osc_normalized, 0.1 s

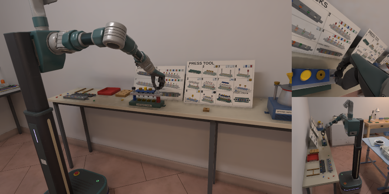R 410 -545 135, 1 -4 -100, 87 -49 2, 20, tips 15 28 124, 23 62 125, 6 63 125, -10 43 56, -22 42 51. Base. Camera -671 -995 457, 85 43 -31, 43 -90 -8

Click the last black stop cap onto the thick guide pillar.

[-0.002, 0.000, -0.012, -0.009, 0.018, 0.000, 0.90, 0.000, 0.000, 0.000, 0.000, 0.000, 0.000, 0.000, 0.000, 0.000, 0.000, 0.000, 0.000, 0.000, 0.000, 0.000, 0.000, 0.000, 0.000]
